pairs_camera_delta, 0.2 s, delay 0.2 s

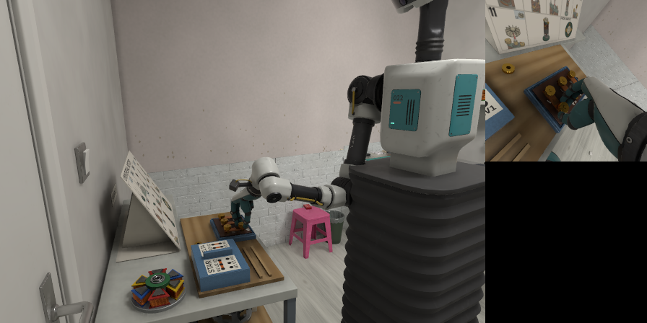R -2 207 1022, 2 98 22, -59 -16 79, 18, tips 15 30 124, 24 63 125, 6 63 124, -11 43 56, -22 41 51. Base. Camera 493, -3 -97 -23

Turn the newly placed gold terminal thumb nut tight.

position x=-1 y=+0 z=+0 rotation rx=+1.2 ry=+28.8 rz=+6.6 grip=+1 thumb thumb_x=+0 thumb_y=-1 thumb_z=+0 index index_x=+0 index_y=+2 index_z=+0 middle middle_x=+0 middle_y=+2 middle_z=+0 ring ring_x=+0 ring_y=+0 ring_z=+0 little little_x=+0 little_y=+0 little_z=+0 | base forward=+0 left=+0 turn_left=+0.0
